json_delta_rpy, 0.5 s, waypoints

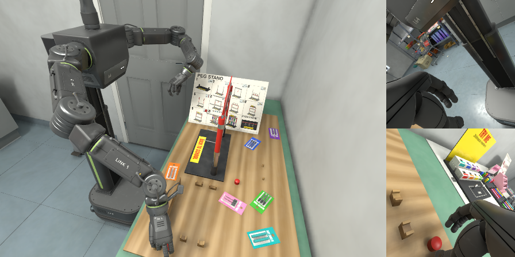R 570 -560 56, 0 0 -100, 48 -88 0, 37, tips 13 15 105, 20 64 105, 5 64 105, -9 33 56, -18 33 50. L 381 112 212, -6 -6 -100, 73 68 -9, 21, tips 12 -23 105, 20 -57 106, 5 -57 105, -8 -34 55, -18 -33 50. Base. Camera 688 -805 706, -16 78 -60, 97 24 4

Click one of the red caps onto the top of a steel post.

{"right": {"position": {"x": 0.9, "y": 0.0, "z": -29.3}, "rotation": {"roll": 0.0, "pitch": 0.0, "yaw": -0.2}, "grip": 0.41, "thumb": {"thumb_x": 0.4, "thumb_y": 1.3, "thumb_z": -0.3}, "index": {"index_x": 0.0, "index_y": -2.5, "index_z": 0.0}, "middle": {"middle_x": 0.0, "middle_y": -2.5, "middle_z": 0.0}, "ring": {"ring_x": 0.0, "ring_y": 1.0, "ring_z": 0.0}, "little": {"little_x": 0.6, "little_y": -0.5, "little_z": -0.1}}, "left": {"position": {"x": 0.3, "y": -0.2, "z": -0.1}, "grip": 0.26, "thumb": {"thumb_x": 0.1, "thumb_y": 0.2, "thumb_z": 0.0}, "index": {"index_x": 0.0, "index_y": -0.1, "index_z": 0.0}, "middle": {"middle_x": 0.2, "middle_y": 0.6, "middle_z": 0.0}, "ring": {"ring_x": 0.0, "ring_y": -0.1, "ring_z": -0.4}, "little": {"little_x": 0.4, "little_y": -0.1, "little_z": -0.5}}, "base": {"forward": 0.0, "left": 0.1, "turn_left": 0.0}}
